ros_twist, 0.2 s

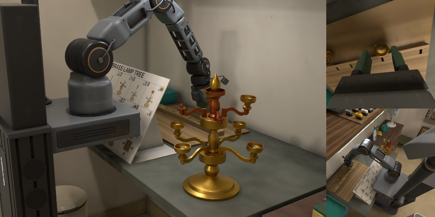R 588 66 77, 25 -3 -97, -9 -100 0, 50. Base. Camera -419 -1150 533, 53 80 -28, 84 -55 1

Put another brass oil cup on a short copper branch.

twist: {linear: {x: 0.005, y: 0.002, z: -0.013}, angular: {x: 0.00, y: 0.00, z: 0.00}}
gripper: {position: 0.050}
cmd_vel: {linear: {x: 0.000, y: 0.000}, angular: {z: 0.00}}
